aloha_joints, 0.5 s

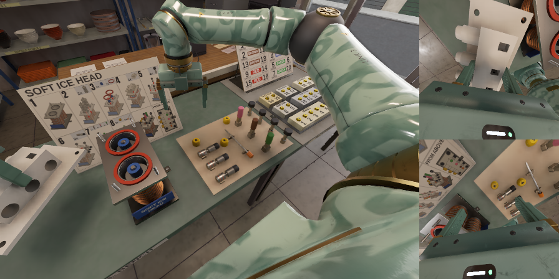R joints 108 38 -95 91 -118 110 43, 537 -201 204, 0 1 -100, -45 -89 -1, 110. L joints 116 45 -100 103 -113 109 -18, 489 215 229, 0 0 -100, -64 -77 0, 58. Torso joints 293. Base. Camera 150 -42 519, 54 -35 -76, -54 -84 0
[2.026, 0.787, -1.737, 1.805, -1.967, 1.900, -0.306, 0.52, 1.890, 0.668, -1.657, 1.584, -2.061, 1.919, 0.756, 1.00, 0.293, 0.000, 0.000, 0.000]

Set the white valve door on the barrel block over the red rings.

[2.086, 0.672, -1.669, 1.746, -1.952, 2.022, 0.042, 0.43, 1.890, 0.670, -1.657, 1.585, -2.061, 1.919, 0.756, 1.00, 0.294, 0.000, 0.000, 0.000]
